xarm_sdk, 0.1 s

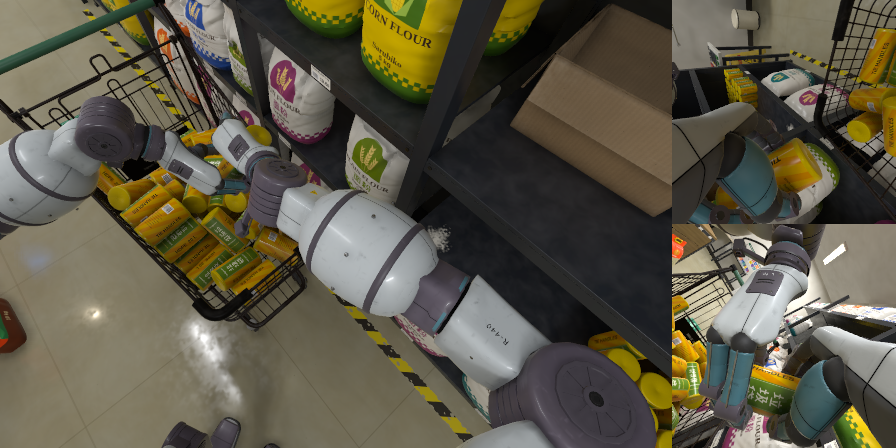R 707 141 1092, 60 25 -76, 18 88 44, 49, tips 22 23 153, 30 93 154, 6 92 154. L 680 170 1048, 82 -13 -55, 35 88 32, 54, tips 21 -22 153, 31 -95 154, 6 -96 154. Base. Camera 349 -226 1675, 42 19 -89, 44 -90 2
right.set_servo_cartesian([706.8, 141.0, 1091.9, 150.1, 28.8, 152.7])
right.set_gripper_position(353)
right.move_thumb(22.0, 22.6, 153.1)
right.move_index(30.0, 92.9, 154.3)
right.move_middle(5.8, 92.0, 153.8)
left.set_servo_cartesian([680.1, 170.3, 1047.6, 149.9, 50.4, 133.9])
left.set_gripper_position(383)
left.move_thumb(21.3, -21.5, 153.1)
left.move_index(30.5, -95.2, 154.0)
left.move_middle(6.4, -95.9, 154.3)
base.move(0.0, 0.0, 0.0)

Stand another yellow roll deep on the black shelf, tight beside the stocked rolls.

right.set_servo_cartesian([706.4, 140.8, 1092.5, 150.0, 28.8, 152.7])
right.set_gripper_position(246)
right.move_thumb(23.6, 45.5, 148.7)
right.move_index(29.7, 77.9, 151.4)
right.move_middle(5.9, 84.1, 151.8)
left.set_servo_cartesian([679.4, 170.3, 1048.3, 150.0, 50.4, 134.0])
left.set_gripper_position(388)
left.move_thumb(21.3, -20.5, 153.1)
left.move_index(30.5, -95.4, 154.0)
left.move_middle(6.4, -96.2, 154.3)
base.move(0.1, 0.0, 0.0)
